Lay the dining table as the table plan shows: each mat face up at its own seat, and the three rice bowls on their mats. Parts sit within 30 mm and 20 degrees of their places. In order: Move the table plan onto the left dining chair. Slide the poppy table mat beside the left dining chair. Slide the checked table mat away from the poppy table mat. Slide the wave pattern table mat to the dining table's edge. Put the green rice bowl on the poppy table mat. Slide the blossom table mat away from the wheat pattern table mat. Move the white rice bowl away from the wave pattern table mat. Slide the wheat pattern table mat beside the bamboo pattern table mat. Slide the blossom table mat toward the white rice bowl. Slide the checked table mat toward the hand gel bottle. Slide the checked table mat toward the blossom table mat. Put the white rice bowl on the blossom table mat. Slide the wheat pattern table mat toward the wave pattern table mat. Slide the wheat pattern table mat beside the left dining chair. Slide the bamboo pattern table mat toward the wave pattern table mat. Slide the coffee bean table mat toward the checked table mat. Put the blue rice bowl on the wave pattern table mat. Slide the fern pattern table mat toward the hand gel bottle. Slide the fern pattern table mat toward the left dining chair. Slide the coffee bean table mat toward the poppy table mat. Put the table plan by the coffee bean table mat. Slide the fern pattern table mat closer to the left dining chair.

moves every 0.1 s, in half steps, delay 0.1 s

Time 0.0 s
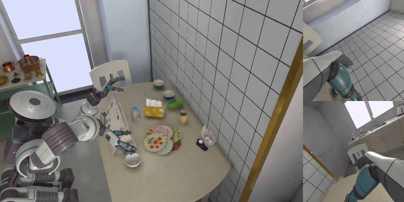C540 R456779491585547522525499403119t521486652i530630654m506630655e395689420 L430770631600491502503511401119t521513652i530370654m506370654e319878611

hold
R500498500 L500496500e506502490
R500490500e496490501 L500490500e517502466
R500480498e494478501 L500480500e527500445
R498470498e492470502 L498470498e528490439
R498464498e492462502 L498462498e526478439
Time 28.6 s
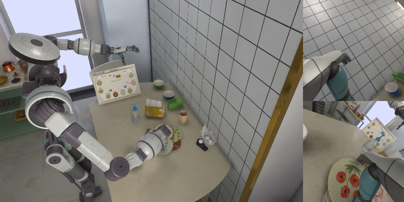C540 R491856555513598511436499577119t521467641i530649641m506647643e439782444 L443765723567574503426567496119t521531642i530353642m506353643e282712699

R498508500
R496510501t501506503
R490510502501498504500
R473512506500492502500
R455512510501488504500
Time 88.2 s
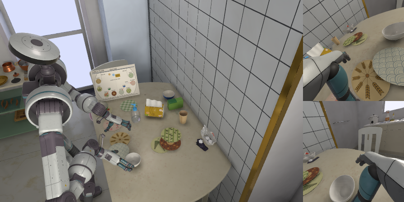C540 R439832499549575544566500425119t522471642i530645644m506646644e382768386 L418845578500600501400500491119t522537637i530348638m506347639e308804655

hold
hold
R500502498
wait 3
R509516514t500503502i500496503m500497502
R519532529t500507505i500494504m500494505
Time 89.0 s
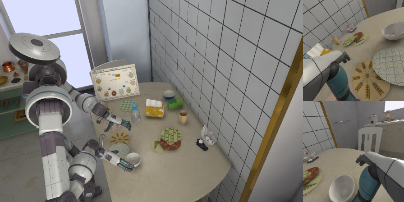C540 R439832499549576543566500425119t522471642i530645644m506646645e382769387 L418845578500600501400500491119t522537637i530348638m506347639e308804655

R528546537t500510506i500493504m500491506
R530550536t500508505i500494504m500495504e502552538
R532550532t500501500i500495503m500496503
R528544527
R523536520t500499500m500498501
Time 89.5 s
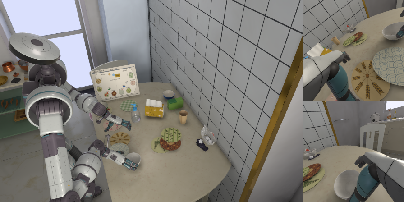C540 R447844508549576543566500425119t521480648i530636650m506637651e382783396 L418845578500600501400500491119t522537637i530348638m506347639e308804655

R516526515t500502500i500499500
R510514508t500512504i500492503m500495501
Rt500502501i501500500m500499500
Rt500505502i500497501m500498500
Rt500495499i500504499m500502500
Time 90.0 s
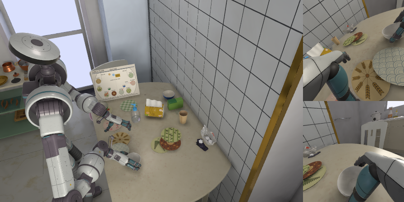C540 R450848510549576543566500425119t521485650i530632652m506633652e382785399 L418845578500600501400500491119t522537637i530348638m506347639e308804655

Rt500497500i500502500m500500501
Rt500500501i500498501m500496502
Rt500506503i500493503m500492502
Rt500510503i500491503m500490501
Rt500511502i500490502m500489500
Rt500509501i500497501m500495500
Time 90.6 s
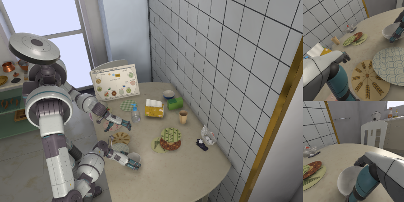C540 R450848510549576543566500425115t521490653i530626654m506624654e382785398 L418845578500600501400500491119t522537637i530348638m506347639e308804655

Rt500493498m500499500
Rt500508502i500495501m500498500
Rt500516503i500489502m500495500
Rt501524504i500487502m500493501
Rt501521503
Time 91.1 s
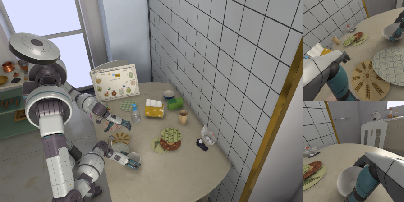C540 R450848510549576544566500425109t521493653i530623655m506621654e382785399 L418845578500600501400500491119t522537637i530348638m506347639e308804655

hold
Rt500518502i500487502m500492500
hold
hold
R500478500
R499454496e512484489
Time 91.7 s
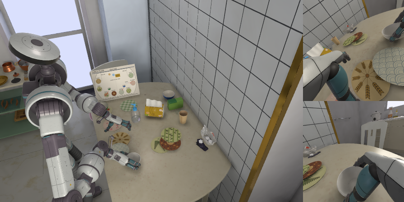C540 R450848510549576543566500425108t521494653i530623655m506621654e382785398 L418845578500600501400500491119t522537637i530348638m506347639e308804655

R501440477500508500500e514474481
R502442452498516500500e509466476
R505454429498524500500e499462469
R505474411498530502500e477468468
R505492403498532502500e441486474
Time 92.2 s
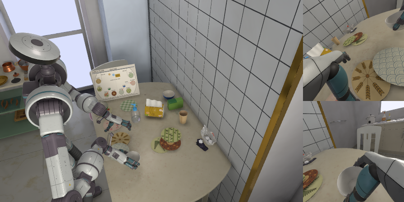C540 R451835499553576537557500418108t521494653i530622655m506621654e382777392 L418845578500600501400500491119t522537637i530348638m506347639e308804655

R505496401500534500500e412502482
R505502401500534498500e390516493
R505508401500534498500e382524505
R505520409497532497500e385534519
R503536420497528497500e392540530
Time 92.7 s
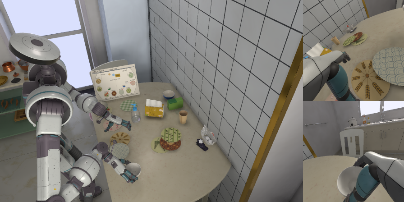C540 R453835474561576521531501405108t521494653i530623655m506621654e357780390 L418845578500600500400500492119t522537637i530348638m506347639e308803655

R501550447498520498500e408546538
R500552471500510498500e426544545
R498546490
R497536497
R500520498
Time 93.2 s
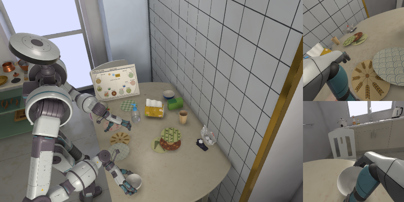C540 R454847464564576514521500402108t521494653i530623655m506621654e342788398 L418845578500600501400500491119t522537637i530348638m506347639e308804655

hold
R498502500
hold
Rt501513502i499491502m500495500
R500500500t500504501i500497501m500498500
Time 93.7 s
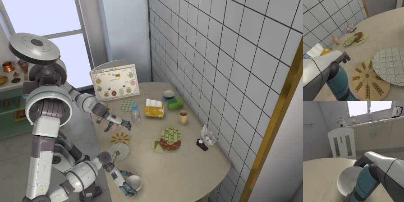C540 R454849464564575514521500402108t521494653i530623655m506621654e341788398 L418845578500600501400500491119t522537637i530348638m506347639e308804655

Rt499500500i500501500m500501500
R500498500t499500500
Rt499500500m500501500
R500496500i500501500m500501500
R500492500t500498500i500502500m500503500
R498470498t501494499i500506499m500507500
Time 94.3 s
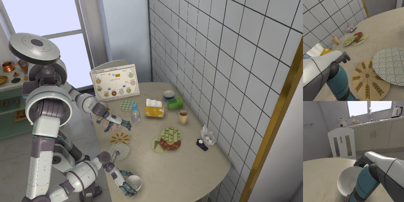C540 R454848464564575514521500402113t520491652i530626654m506623654e341788398 L418845578500600501400500491119t522537637i530348638m506347639e308804655

R492446502498498500500t501490498i500508497m500510499e504482483
R480428519497486503500t501490496i500509496m500511497e515462466
R473426535495476505500t500490495i500510494m500510495e520454459
R480450529497480503500t500491494i500511492m500510493e512466471
R491482514t504492494i500510493m500509493
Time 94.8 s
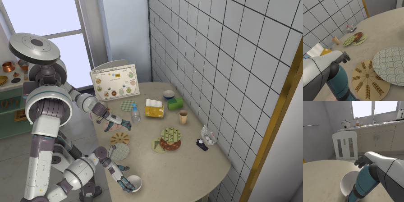C540 R449833468561577518531498405119t521476647i530638649m506638650e344780391 L418845578500600501400500491119t522537637i530348638m506347639e308804655

Rt502494495i500505497
Rt498498497
Rt498501500i500498501m500498501
Rt499505503i500494504m500496504
Ri500494504
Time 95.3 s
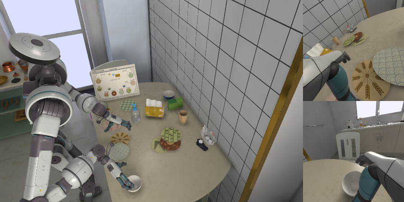C540 R449832469561577519533498405119t522471643i530644645m505644645e344780391 L418845578500600501400500491119t522537637i530348638m506347639e308804655

Rt500504503i500495504m500495504
Ri500494504m500494504
Rt500502501i500493503m500494503
Rt500502501i500492504m500494503
Rt500503502i500494503m500494503
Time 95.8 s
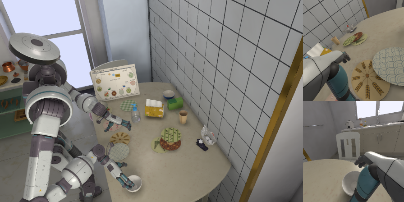C540 R449832469561577519532498405119t522477647i530634651m506636652e344780391 L418845578500600501400500491119t522537637i530348638m506347639e308804655

Rt500504502m500495502
Rt500505503i500495502m500495501
Rt500505503m500495500
Rt500505503i500497501m500495501
Rt500506502i500496500m500494500
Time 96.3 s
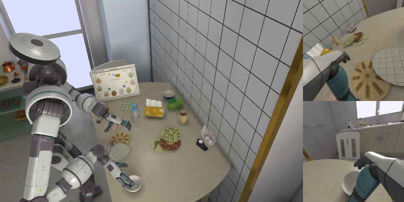C540 R449832469561577519532498405119t521483650i530627655m506627654e344780391 L418845578500600501400500491119t522537637i530348638m506347639e308804655

Rt500506502m500495500
Rt500507502i500497500m500495500
Rt500507501i500496500m500495500
Rt500505500i500495500m500495500
Rt500504500m500495500
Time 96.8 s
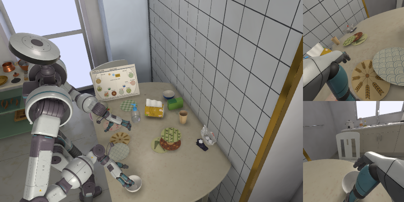C540 R449832469561577519532498405105t521494654i530620655m506619654e344780391 L418845578500600501400500491119t522537637i530348638m506347639e308804655

Rt500504500i500496500m500495500
Rt500505500i500496500m500495500
Ri500496500m500495500
Rt500504500i500496500m500495500
Rt500504500i500496500m500495500
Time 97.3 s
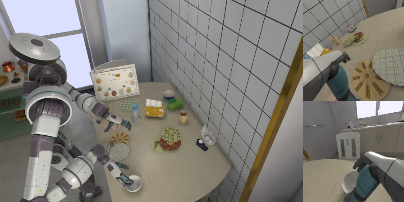C540 R449832469561577519532498405091t522500653i530613655m506611654e344780391 L418845578500600501400500491119t522537637i530348638m506347639e308804655

Rt500504500i500496500m500495500
Rt500504500i500496500m500495500
Rt500504500i500496500m500495500
Rt500504500i500496500m500495500
Rt500504500i500496500m500495500
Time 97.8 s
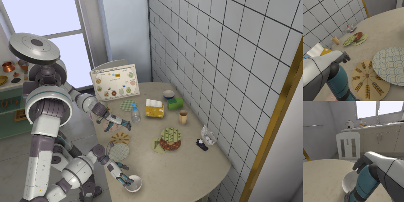C540 R449832469561577519532498405078t522506653i530607655m506603654e344780391 L418845578500600501400500491119t522537637i530348638m506347639e308804655

Rt500504500i500496500m500495500
Rt500504500i500495500m500495500
Rt500505500i500495500m500495500
Rt500505500i500495500m500495500
Rt500505500i500495500m500495500
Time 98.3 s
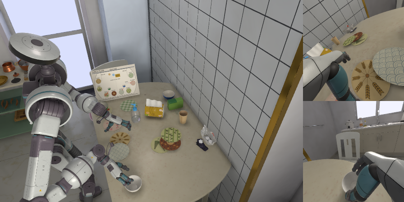C540 R449832469561577519532498405064t522513653i530600655m506595654e344780391 L418845578500600501400500491119t522537637i530348638m506347639e308804655

Rt500505500i500495500m500495500
Rt500505500i500495500m500495500
Rt500505500i500495500m500495500
Rt500505500i500494500m500495500
Rt500505500i500494500m500495500
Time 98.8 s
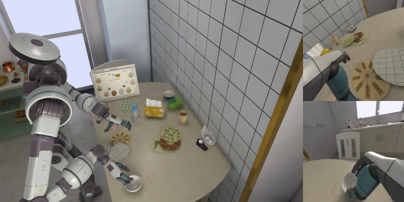C540 R449832469561577519532498405048t522520653i529592655m506587654e344780391 L418845578500600501400500491119t522537637i530348638m506347639e308804655

Rt500505500i500494500m500495500
Rt500505500i500494500m500495500
Rt500505500i500494500m500495500
Rt500505500i500494500m500495500
Rt499505500i500494500m500495500
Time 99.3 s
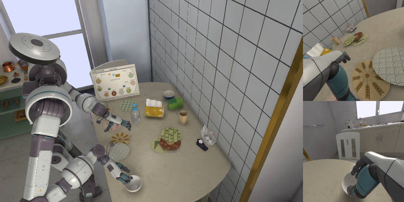C540 R449832469561577519532498405032t522528653i529582655m506579654e344780391 L418845578500600501400500491119t522537637i530348638m506347639e308804655

Rt499506500i500494500m500495500
Rt500506500i500494500m500495500
Rt500506500i500494500m500495500
Rt500506500i500494500m500495500
Rt500506500i500493500m500495500
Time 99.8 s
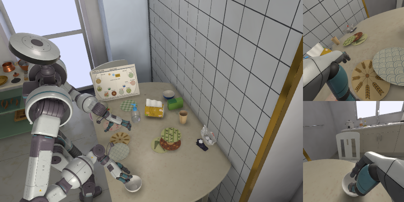C540 R449832469561577519532498405015t521536654i529572655m506571655e344780391 L418845578500600501400500491119t522537637i530348638m506347639e308804655

Rt500506500i500493500m500495500
Rt500506500m500496500
Rt500506500
Rt500506500
Rt500506500
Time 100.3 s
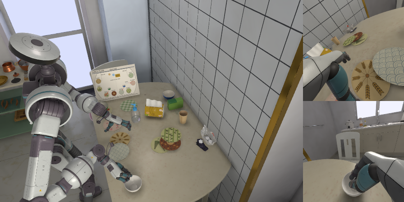C540 R449832469561577519532498405000t522546654i529565655m506565655e344780391 L418845578500600501400500491119t522537637i530348638m506347639e308804655

Rt500503499i500498499
Rt500507498i500495498m500498499
Rt501510496i500493497m500497498
R495500513498490502500t501509497i500495498m500499499
R478504548495466505500t500491500i500512501m499515502e522470477
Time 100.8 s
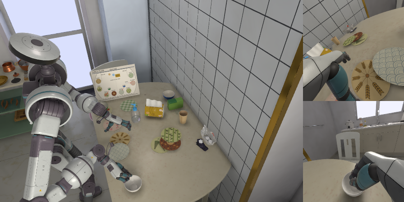C540 R448833470560577520535498406000t521551653i530564655m506563653e344779390 L418845578500600501400500491119t522537637i530348638m506347639e308804655

R462508580493446508500t500470502i500530502m499536502e537454463
R455514594493436506500t500462502i501541501m500539501e545450462
R456516598495432503500t500468500i500529499e548454467
R456520598498432500500i500515498m501513499e547458471
R456518598502432500500e548462477
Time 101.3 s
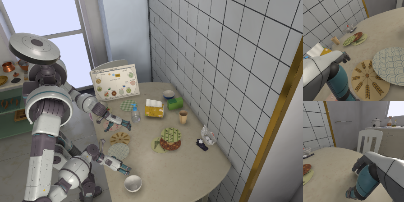C540 R437836494540581542577494437075t521510654i530606655m506606655e354770383 L418845578500600501400500491119t522537637i530348638m506347639e308804655

R456518598505432497500m500503499e547468482
R455522596507432494500e545478488
R460526589508438492500e540490495
R464526579510444492500e531500503
R470528568511452494500
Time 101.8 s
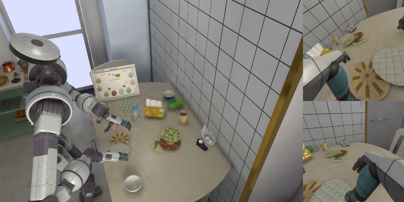C540 R425842518517578561598490486080t521508654i530608655m506608654e364767382 L418845578500600501400500491119t522537637i530348638m506347639e308804655

R477534552509464496500
R488538529505480497500
R494534510
R498520502
hold
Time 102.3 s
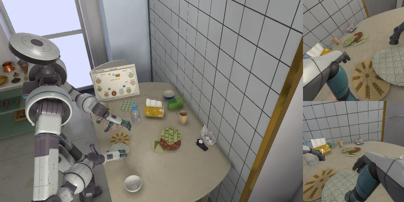C540 R421849525508575566599487502080t521508654i530608655m506608654e363772385 L418845578500600501400500491119t522537637i530348638m506347639e308804655

hold
R502500500
R502508500500498502500
R502518502501498504500
R502522502501500504500
R502516500
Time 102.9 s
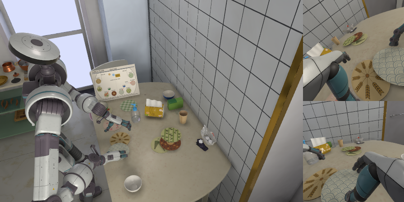C540 R421852525506575566599489503080t521508654i530608655m506608654e363773386 L418845578500600501400500491119t522537637i530348638m506347639e308804655

R500510500
R500506500
hold
hold
L505522476t499500501i500501501m500502501
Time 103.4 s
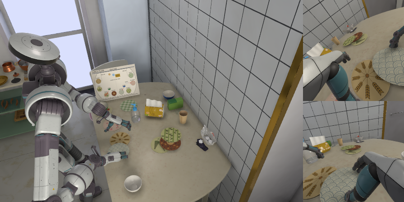C540 R421853525506575566599490503080t523508654i530608655m506609654e363773386 L418845578500600501400500491119t522537637i530348638m506347639e308804655

R498506502t498500500 L511544455500500498500t499496503i500505504m500505504
Rt497500499m499499501 L510558445t500495503i500505504m500505504
R500504500m499499501 L509556455502502498500t500496503
L506550472
R500502502 L503540487500500498500t500501500i500502501m500501500e498506490
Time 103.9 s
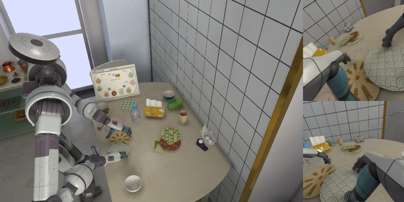C540 R421853525506575566599490503080t523508653i530608655m506609655e363773386 L420857568501600501400501492119t521532641i530353642m506352643e309810645

Rt496500500m499499500 L502522498t500494503i500508503m500504501
Lt500500499i500500501m500499500
R500504500 L498510500t500497501i500502501m500501500
R500506500
Lt501497502i500506504m500504503
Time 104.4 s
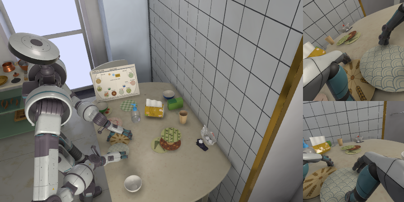C540 R421853525506575566599490503080t522508653i530608655m506609655e363773386 L420860567502600501400502492119t521531641i530352642m505351642e309810645

R500504500 L500510502i500506503
L501510504
Rt496499500 L503510505
L506512507i500504502
Rm499498500 L518512517
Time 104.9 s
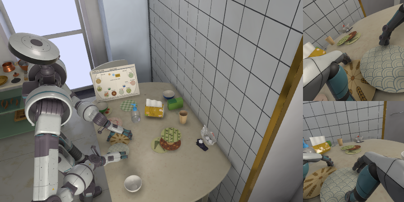C540 R421853525506575566599490503080t522508653i530608655m506609655e363773386 L421859567503600501400503492119t521533641i530355643m506354643e309810645

R502504502 L533512530
Rt496498500 L555512545
R502504502 L574512556
L589510558501498506500
L598510556499496504500
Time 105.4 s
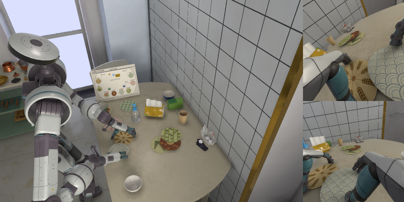C540 R421853525506575566599490503079t521508653i530608655m505608655e363773386 L433859575503600501400503492119t523533641i530356644m506355644e318809648

L603510551499488504500
Rm501499500 L606510546499480504500
L607510542501470504500
Rm501500499 L608510544501464504500
Rt496498499 L604510545499462504500
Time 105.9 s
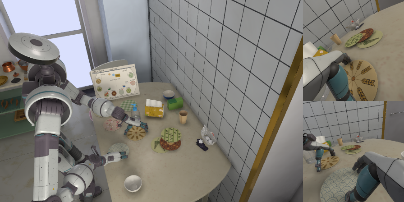C540 R421853525506575566599490503079t521508654i530608655m506607655e363773386 L459859586502600501403502477119t522532641i530356644m506355644e335812640

Rm500501500 L602510545499462504500
L591512542501464504500
L580512538501468504500
L566512531499474504500
L553512525499480504500t502496502i500503502
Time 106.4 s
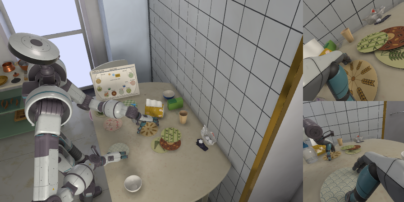C540 R421853525506575566599490503080t521508653i530608655m506608654e363773386 L481859596502600502414502450119t522532641i530356644m506355644e353814628

L530512516499488504500
hold
R500504502
Rt496498500
R500500502t496497500i500502500m500501500 L501506506t500498501i500503501
R501472506498498498500t496493500i500505500m500505500 L501478506t500499500i500501500
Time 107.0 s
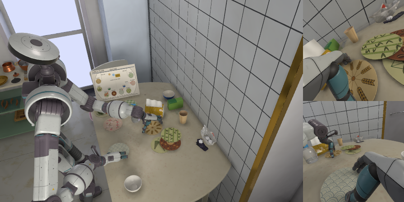C540 R421853525506575566599490503080t521508653i530608655m506608654e363773386 L487859598501600502417502444119t523531642i530355644m506355644e356813625

R500442518494496493500t497488500i500508500m500508500 L501442504498498502500t500501500i500499500m500500499e513490513
R494430557483488477500t501488500i500510500m500510500 L500400500498498500500t500502499i500498499m500499499e522484518
R484442596470480466500t503491500i500511500m500511500 L493382495498498500500t499505497i500494495m500494496e526484515
R478458626464470459500t503493500i500509500m500511500 L485374495498496500500t499504497i500493494m500493495e525486511
R480470635466462458500t502493499i500509499m500511500 L482368500499496496500e523484511
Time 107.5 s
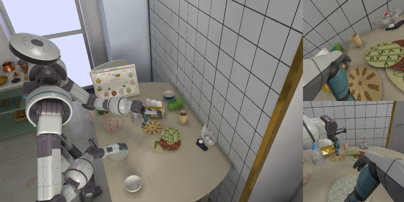C540 R420840538514582556595474515110t520492653i530623655m506622655e369784394 L486839598501600501418502443119t523535640i530352641m506351642e361811629

R483480637470454466500t501492497i500509497m500510498 L478370511501494487500t499502498e508486519
R485488636472448473500t501490496i500511495m500510496 L473374524502492479500e490490529
R485496636471444482500t500489494i500512493m500511494e579568608 L464380543503490469500e465496538
R487506638469442488500t500488493i500508494m500511493e559572622 L461384558504490460500e447498546
R485516636465442497500t501488492i500508492m500511492e555570641 L453400574504488460500e431498552
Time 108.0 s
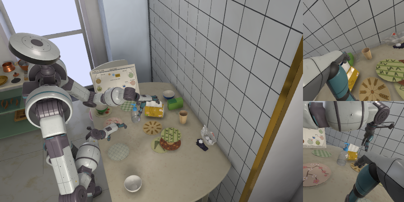C540 R416837572518590539569461560119t521477647i530637650m506639649e386805422 L480806604520598504424518438119t522538637i530347638m506348639e356809637

R486520634462442502500t500488493i500514490m500511492e567560657 L448416589505484466500e426494555
R487524619461448509500t498492494i500514491m500509493e588536659 L445448604506482478500e422490556
R492526604462456512500t499495495 L445476614504482489500e422486554
R497524580466466512500m500502498 L442492621503480495500e422482554
R497518562472476510500 L441498621502480500500e425478551
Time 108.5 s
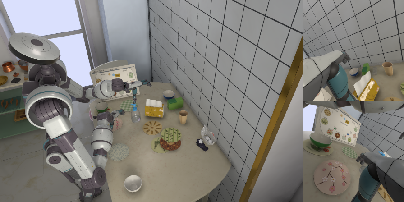C540 R412843602504599511534489593119t521463638i530652638m506653639e407812461 L467790629540591512439535429119t522538637i530347638m506348639e336806651

R495512534481486508500 L440508620501480504500e428476546
L439514616500482508500e431476542
L438536608496482517500e438476536
L439558597489482525500e447480530
L441574587482484531500
